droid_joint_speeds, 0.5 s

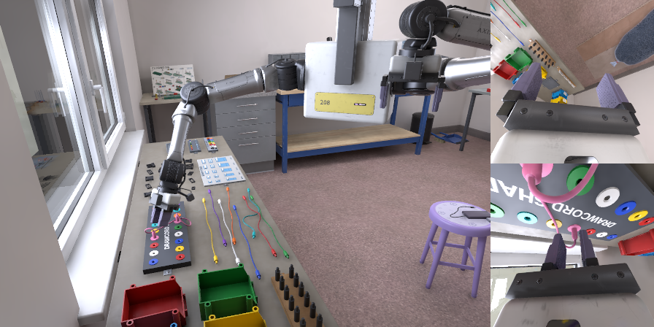R joints 75 56 -115 77 -116 30 -130, 589 -472 67, 46 -5 -89, 12 99 0, 26. L joints 106 51 -81 117 109 -104 69, 429 220 482, 0 0 -100, 0 100 0, 94. Torso joints 355. Base. Camera 1225 251 634, -80 -47 -37, -49 87 -4

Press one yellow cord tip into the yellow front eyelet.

[0.06, 0.13, 0.11, 0.26, -0.10, 0.27, 0.54, 0.73, 0.00, 0.00, 0.00, 0.00, 0.00, 0.00, 0.00, 0.00, 0.000, 0.000, 0.000, 0.000]
